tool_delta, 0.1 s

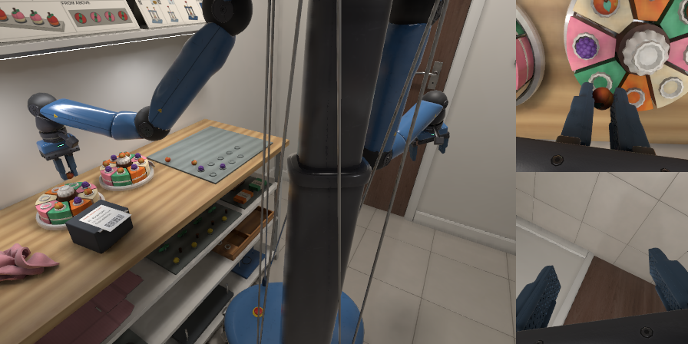R 632 508 1008, 28 93 23, -96 29 -1, 94. L -610 498 837, 0 100 0, -65 0 -76, 21. Base. Camera 603, 0 51 86, 100 0 0

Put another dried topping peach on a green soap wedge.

R500500500 L499498506500500500495 B500500500
